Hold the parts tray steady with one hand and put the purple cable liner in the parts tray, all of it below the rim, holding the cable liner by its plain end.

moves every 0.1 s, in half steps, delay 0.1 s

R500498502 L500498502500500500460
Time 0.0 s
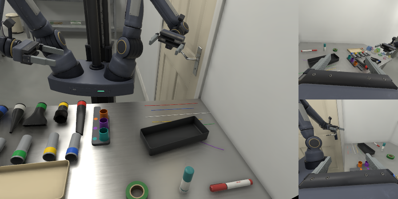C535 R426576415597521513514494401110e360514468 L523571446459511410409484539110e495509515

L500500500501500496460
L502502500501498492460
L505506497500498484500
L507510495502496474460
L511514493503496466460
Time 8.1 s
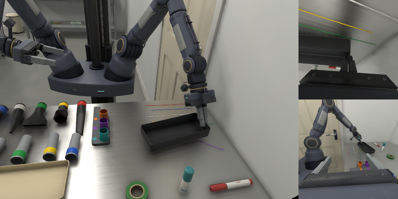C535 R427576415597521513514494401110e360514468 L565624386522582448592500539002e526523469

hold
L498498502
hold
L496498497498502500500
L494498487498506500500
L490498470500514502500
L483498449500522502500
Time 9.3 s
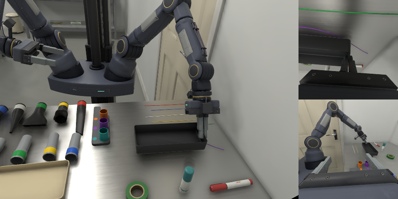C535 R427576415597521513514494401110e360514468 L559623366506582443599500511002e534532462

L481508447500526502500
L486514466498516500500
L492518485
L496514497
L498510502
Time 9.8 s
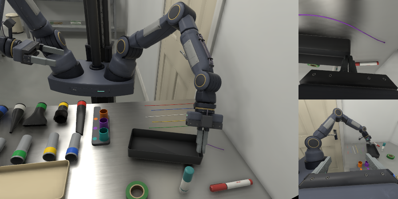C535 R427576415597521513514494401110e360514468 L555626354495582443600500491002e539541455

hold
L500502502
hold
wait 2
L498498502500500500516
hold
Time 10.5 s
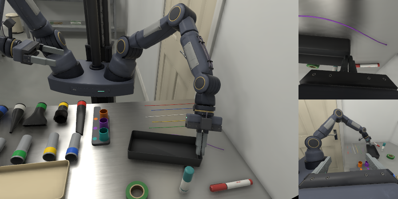C535 R427576415597521513514494401110e360514468 L555628354495582443600500492002e539542454

hold
hold
hold
hold
R502500500500500500460 L499492504500502498500
R508502497500500502460 L499482506502502498500
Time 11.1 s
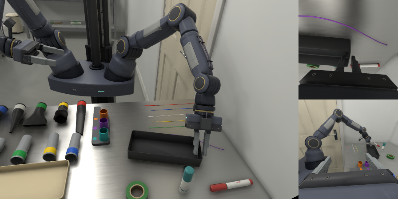C535 R427576415597521513514494401110e360514468 L555628354495582443600500491018e539542454

R521504491499502506460 L499462508503504496500
R537510483501504510460 L499440510503508494500
R552514475500504514460 L494438513505514493500
R563518470502504516460 L485454518510520489500
R571522465502506518467 L477476523512526485500
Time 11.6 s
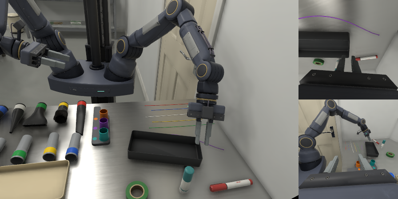C535 R436579410595530511513495401056e363514465 L554617356495584446599496483018e536537457

R571524465500506518500 L472492525514530484500
R571524465500506518500 L470498526514534484500
R567526467500506516500 L470500526514534484500
R569528467500508518500 L468502526514534484500
R567528469502508518500 L468502526514532484500
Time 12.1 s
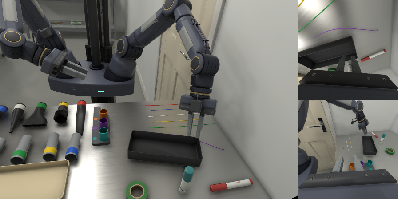C535 R455586400589544507509498400030e373516456 L547615363494591458588485455018e533534458

R567530467502508516500 L470502526514532484500
R563532466500506516500 L472502525514532484500
R565534466500506516500 L470504526514534486500
R565536466500508518500 L470502526514536488500e498500498
R565536468500508516500 L468502526515536492500e502502498
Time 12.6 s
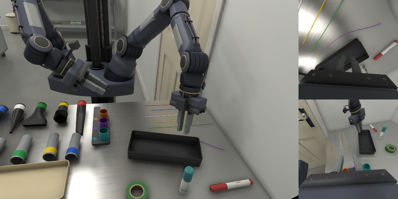C535 R473595391582558503503501400030e388521448 L540617369497596472568481429018e530532458

R563536468500506516500 L470502526515534492500e499504494
R563538468500506516500 L468504526515536494500
R561538470498508516500 L468504526515536494500
R563538470498508516500 L470504526515536494500
R561540470500508516500 L470502524515534494500
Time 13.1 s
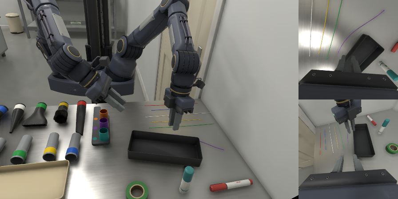C535 R488604383573569499498501400030e408529443 L533618375496599485543488411018e530532457

R556540471500506514500 L468504526515536494500
R548534474498506512500 L472504525513534494500
R537526481499504510500 L477502521511528493500
R524516489499504506500 L484500514508518497500
R511508495 L488500511506510499500
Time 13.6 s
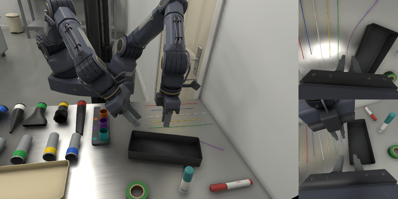C535 R503614375563578495492500400030e424542440 L526619381500600498512498401018e528532455

L493498505502504498500
hold
R498498502 L498498502
hold
hold
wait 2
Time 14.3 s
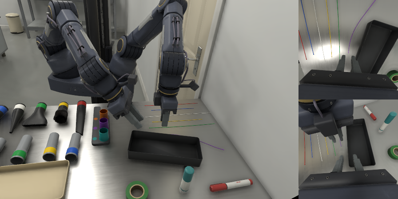C535 R504615374563578495491500400030e426544440 L525620382500600500509500400018e528532455

hold
R495496503
hold
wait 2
R500504502500500500490 L502502502
R502512502 L504510503500502500500
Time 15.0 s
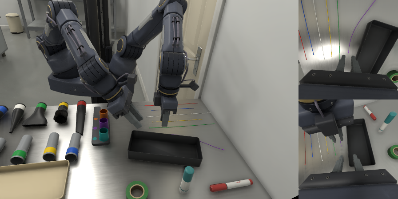C535 R504615374563578495491500400030e426543440 L525620382500600500509500400018e528532455

R504526503 L507520505
R504538503 L509530505500502500500
R504542503 L510534503
R506542503 L508534503500502500500
R504532501e515522494 L504528503
